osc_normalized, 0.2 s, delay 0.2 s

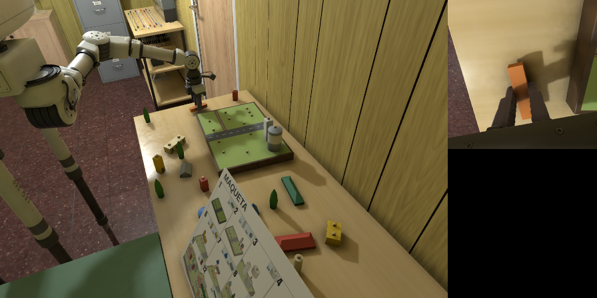R 661 395 25, 0 0 -100, 34 -94 0, 19. Base. Camera 646 -781 686, 8 78 -62, 98 -16 -8

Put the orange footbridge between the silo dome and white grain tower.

[0.088, -0.277, 0.118, 0.006, 0.002, -0.263, 1.00, 0.000, 0.000, 0.000]
